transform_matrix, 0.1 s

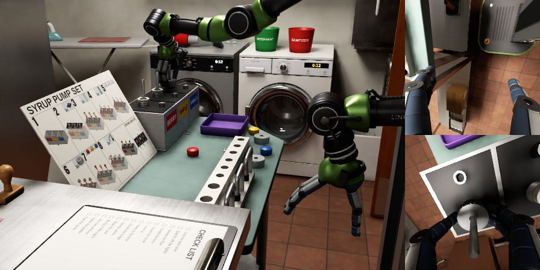R 698 -485 959, 1 0 -100, 26 96 0, 43, tips 0 -31 145, 12 30 146, -12 30 146. L 130 218 846, 25 0 -97, -97 3 -25, 126, tips 0 75 145, 12 -74 147, -12 -74 147. Base. Camera 181 1075 1340, 23 -91 -34, -97 -24 -1
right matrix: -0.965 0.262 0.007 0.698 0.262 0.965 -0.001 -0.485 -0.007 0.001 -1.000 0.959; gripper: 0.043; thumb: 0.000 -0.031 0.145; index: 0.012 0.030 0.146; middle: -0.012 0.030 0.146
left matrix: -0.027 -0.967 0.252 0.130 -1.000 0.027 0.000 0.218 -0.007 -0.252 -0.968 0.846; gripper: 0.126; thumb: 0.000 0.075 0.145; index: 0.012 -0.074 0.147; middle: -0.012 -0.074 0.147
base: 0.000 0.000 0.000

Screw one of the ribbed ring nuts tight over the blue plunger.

right matrix: -0.974 0.229 -0.002 0.697 0.229 0.974 -0.004 -0.485 0.001 -0.005 -1.000 0.960; gripper: 0.042; thumb: 0.000 -0.032 0.145; index: 0.012 0.031 0.146; middle: -0.012 0.031 0.146
